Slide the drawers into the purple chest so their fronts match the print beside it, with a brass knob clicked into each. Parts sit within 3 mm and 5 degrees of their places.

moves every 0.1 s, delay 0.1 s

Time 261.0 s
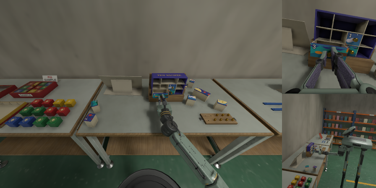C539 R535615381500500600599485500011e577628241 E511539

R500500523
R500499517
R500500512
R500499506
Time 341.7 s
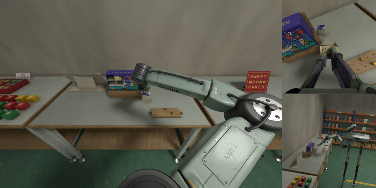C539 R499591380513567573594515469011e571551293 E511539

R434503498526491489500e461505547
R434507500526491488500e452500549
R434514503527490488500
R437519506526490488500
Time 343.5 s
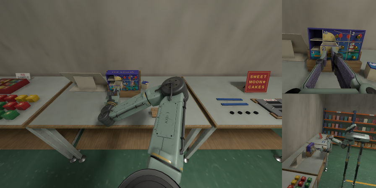C539 R454603387501500600600496499011e533560327 E511539

R500500503501500500500
R501501506502500500500
R500501508
R500501508
hold
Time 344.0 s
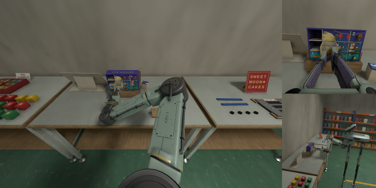C539 R454603389501499600600496499011e533560327 E511539

R500500502
hold
hold
R500499508
R500500517e499498500
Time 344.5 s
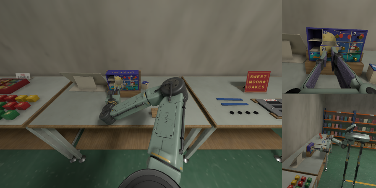C539 R454603391501499600600496499011e533560327 E511539

R500500525e499497500
R500500527
R500500526
R500500523
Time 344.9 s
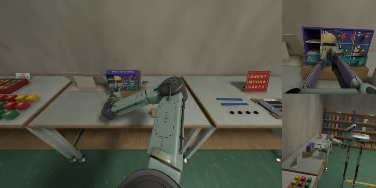C539 R454603401501499600600497499011e531560327 E511539

R500500517
R501500512
R501500507
hold
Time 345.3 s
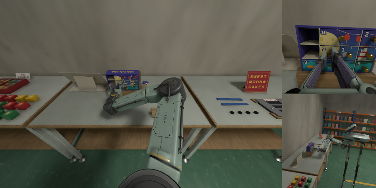C539 R454603407501499600600496499011e531561328 E511539

hold
R500500501500500500515
R500500500
hold
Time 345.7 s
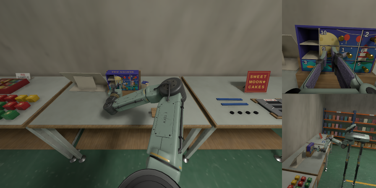C539 R454603407501499600600496499015e531561327 E511539

R500500499
hold
hold
hold
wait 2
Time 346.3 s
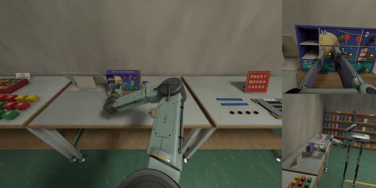C539 R454603407501499600600496499026e531561328 E511539

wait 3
R500500490
R501500480
R507498470497501501500e510490494
R517496465493502503500
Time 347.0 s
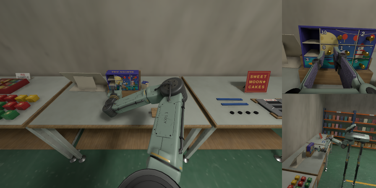C539 R455603400501500600600497499026e533560326 E511539

R535495464485505506500
R551496469478508509500e555491468
R562498474473510511500e565501459
R566502478471511513500
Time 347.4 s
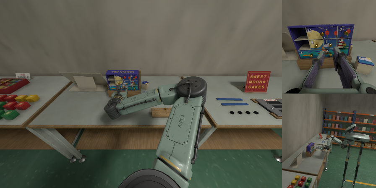C539 R470601388507523597599505491026e546555319 E511539

R566506481470511513500
R565508482470510513500
R565511483470509513500
R565513484470508513500
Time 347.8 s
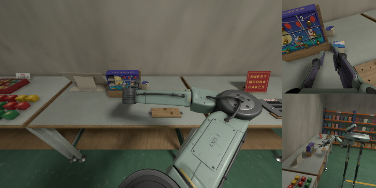C539 R496604380513561578595515473026e569556299 E511539

R565515485469507512500
R564517485469505510500
R563520486469504508500
R561523488470504507500e506509492
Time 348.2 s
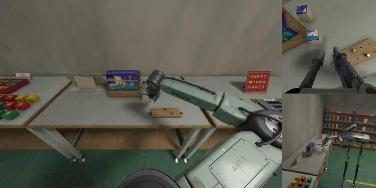C539 R522610373506589545589515458026e580559282 E511539

R553526490471503505500e499507506
R542527493474503503500e494506516
R524523496481502501500
R512518498487501500500
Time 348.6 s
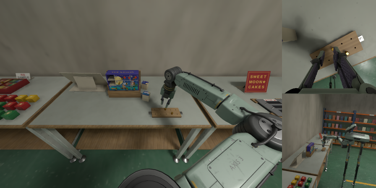C539 R542620369500600508587504450026e581563282 E511539

R504509499
R501503500
hold
hold
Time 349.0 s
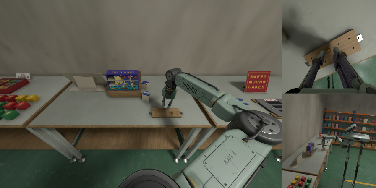C539 R544624369500600500587500450026e580565286 E511539

R500507501
R500513502
R500516502
R500514501
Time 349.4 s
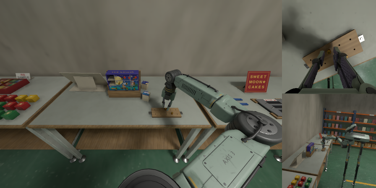C539 R544627369500600500587500450026e580567286 E511539

R500509500
R500505500
hold
hold
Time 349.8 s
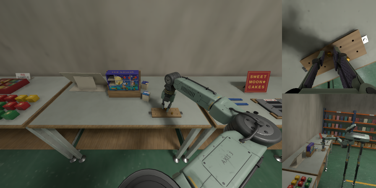C539 R544631370500600500587500450026e580569286 E511539

R500500500500500500474
hold
hold
hold
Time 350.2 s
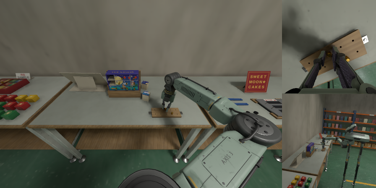C539 R544631370500600500587500450016e580569286 E511539

hold
hold
hold
hold
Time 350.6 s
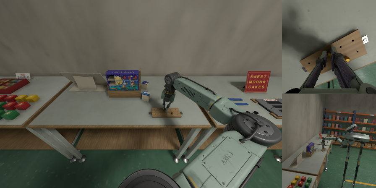C539 R544631370500600500587500450011e580569286 E511539

hold
hold
R500492500
R498484501e497488502
R491474509500501500500
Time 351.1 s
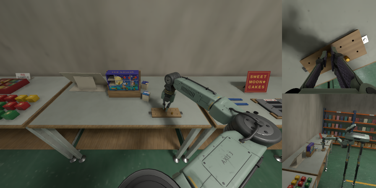C539 R544630369500600500587500450011e580569286 E511539

R480469519500502500500
R463471531500503500500
R450476539500504500500e463487546
R444478543500504499500e455488549
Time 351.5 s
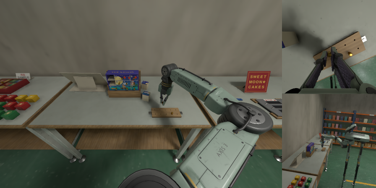C539 R533617379499600500585500447011e570562300 E511539

R445476544500504499500e449488547
R451479543501504500500e449492542
R462486540501505500500e453496533
R476498529501504500500
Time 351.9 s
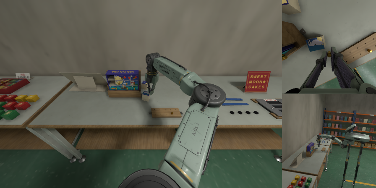C539 R515609394500600499582499443011e554558314 E511539

R489509515501503500500
R498509506
hold
R501500500
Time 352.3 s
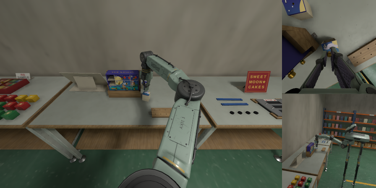C539 R508610403500600500579500439011e544560321 E511539

hold
hold
R503503501
R505507502
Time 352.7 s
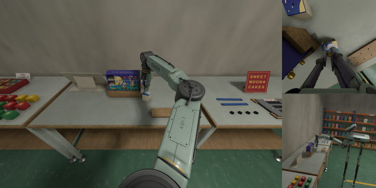C539 R508610403500600500579500439011e545560321 E511539

R505509502
R502509501
R501509500
R500510500
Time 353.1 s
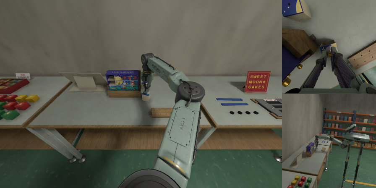C539 R509614403500600500579500439011e545562321 E511539

hold
hold
R500500500
hold
hold
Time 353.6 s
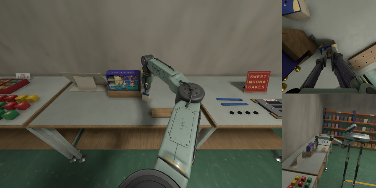C539 R509616403500600500579500439011e546563321 E511539

R500503500
R500506500
R500510500
R500513500
hold
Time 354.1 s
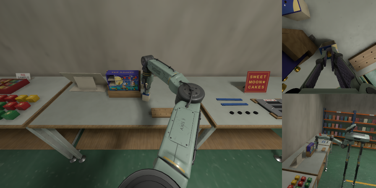C539 R509616404500600501579500439011e546564321 E511539

R500513500
hold
hold
R500515500e501502500
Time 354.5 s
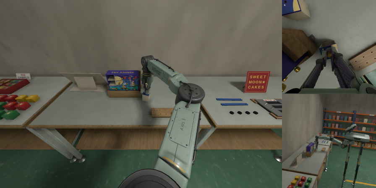C539 R509616404500600501579500439011e546564322 E511539

R500516500
hold
hold
R500501500
R499487499
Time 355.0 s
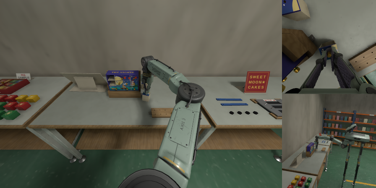C539 R509617404500600501579500439011e546563322 E511539

R495476495500499500500
R489470488501498500500
R480475480505496500500e511481488
R472480476509495500500
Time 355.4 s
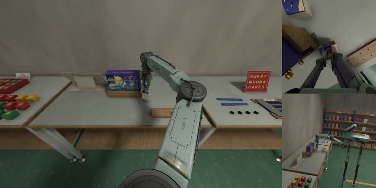C539 R507609401500600501580500440011e546560320 E511539

R465486474516494499500
R460489475523493499500
R458494478527493499500
R457496481529493499500e514496486
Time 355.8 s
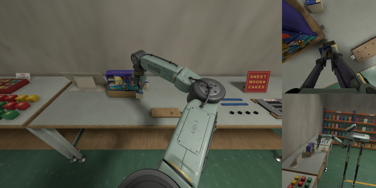C539 R494603391501597523585511448011e555553312 E511539

R456498483529493498500e506504496
R454500485530494497500
R452500488530494497500
R452501490530495496500
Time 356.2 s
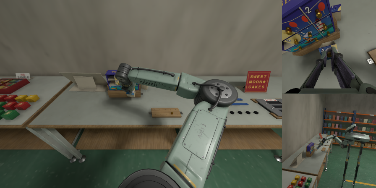C539 R476602384501580560590526464011e557552309 E511539

R452501492530496495500e468515530
R453501495530497495500e459522535
R453502498530497495500e448517534
R454502502530498495500e440510530
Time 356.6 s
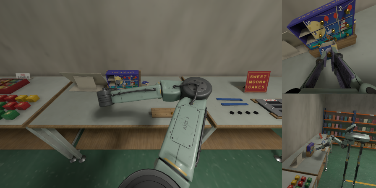C539 R457602381501548588593531482011e545556320 E511539

R460501509529499495500
R470501515525500496500
R483499516518500497500
R493499512511500498500
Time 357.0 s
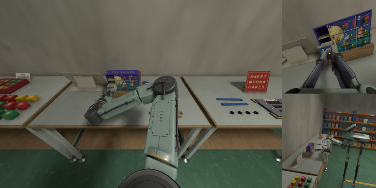C539 R440603384501510599596529496011e522561330 E511539

R499499507505499499500
hold
R501500501500500500500
hold
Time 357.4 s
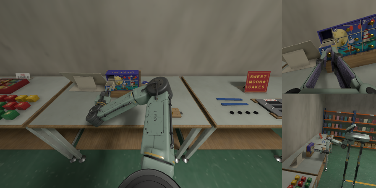C539 R438603387501500600596527499011e519562331 E511539

hold
R500500503501500500500
R500500505
R500500508
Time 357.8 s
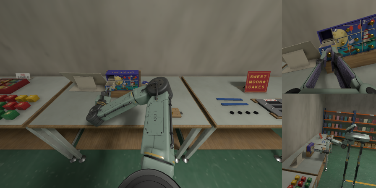C539 R439603388501499600596527499011e519562332 E511539

R501500508
R501500505
R500500502
hold
